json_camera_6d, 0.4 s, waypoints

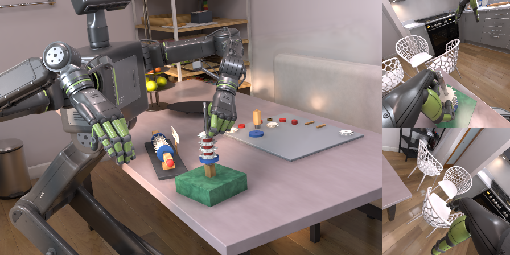R -171 49 1012, 8 95 31, 76 14 -64, 96, tips 15 -12 123, 21 106 124, 4 106 125, -13 107 122, -28 104 102. L 44 25 1348, -36 90 25, -8 -30 95, 20, tips 17 -22 107, 17 -70 108, 6 -45 65, -10 -42 58, -21 -41 52. Base. Camera 604, -8 -95 -30
{"right": {"position": [-0.171, 0.049, 1.012], "rotation": [0.650, -0.281, 0.707, 0.756, 0.144, -0.638], "gripper": 0.096, "thumb": [0.015, -0.012, 0.123], "index": [0.021, 0.106, 0.124], "middle": [0.004, 0.106, 0.125], "ring": [-0.013, 0.107, 0.122], "little": [-0.028, 0.104, 0.102]}, "left": {"position": [0.044, 0.025, 1.348], "rotation": [-0.930, -0.321, -0.181, -0.082, -0.299, 0.951], "gripper": 0.020, "thumb": [0.017, -0.022, 0.107], "index": [0.017, -0.070, 0.108], "middle": [0.006, -0.045, 0.065], "ring": [-0.010, -0.042, 0.058], "little": [-0.021, -0.041, 0.052]}, "base": [0.000, 0.000, 0.000]}

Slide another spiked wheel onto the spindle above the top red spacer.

{"right": {"position": [-0.171, 0.049, 1.012], "rotation": [0.650, -0.280, 0.707, 0.756, 0.143, -0.638], "gripper": 0.096, "thumb": [0.015, -0.012, 0.123], "index": [0.021, 0.106, 0.124], "middle": [0.004, 0.106, 0.125], "ring": [-0.013, 0.107, 0.122], "little": [-0.028, 0.104, 0.102]}, "left": {"position": [0.045, 0.028, 1.349], "rotation": [-0.930, -0.320, -0.181, -0.083, -0.299, 0.951], "gripper": 0.029, "thumb": [0.016, -0.016, 0.107], "index": [0.016, -0.078, 0.108], "middle": [0.006, -0.044, 0.067], "ring": [-0.010, -0.042, 0.059], "little": [-0.021, -0.040, 0.053]}, "base": [0.000, 0.000, 0.000]}
